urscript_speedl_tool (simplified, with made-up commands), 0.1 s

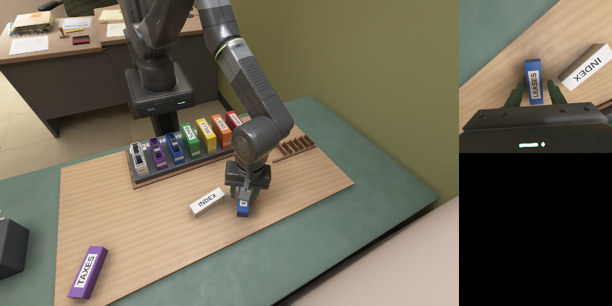R 65 523 304, 0 100 0, -100 0 9, 50. Base. Camera 575, 3 75 66, 100 -4 0

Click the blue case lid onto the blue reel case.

speedl(in_tool([0.003, -0.002, 0.050, 0.00, 0.00, 0.00]), a=5)
rq_move(140)
set_base([0.000, 0.000, 0.00])
